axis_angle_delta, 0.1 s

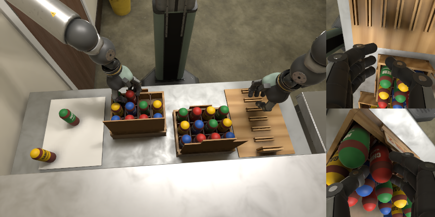R 418 -239 111, 10 18 -98, -70 71 6, 38, tips 0 -27 145, 23 22 146, 0 29 147, -23 23 146. L 500 229 172, -16 0 -99, 99 -2 -16, 15, tips 0 17 145, 23 -15 146, 0 -15 146, -23 -15 146. Base. Camera 767 -141 769, -39 4 -92, 8 100 1

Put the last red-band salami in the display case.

right position: 0.0 0.0 0.5; gripper: 4.3; thumb: 0.0 -0.4 0.0; index: 0.0 0.4 0.0; middle: 0.0 0.3 0.0; ring: 0.0 0.5 0.0
left position: 0.0 0.0 0.0; gripper: 1.5; thumb: 0.0 0.0 0.0; index: 0.0 0.0 0.0; middle: 0.0 0.0 0.0; ring: 0.0 0.0 0.0
base: 0.0 0.0 0.0
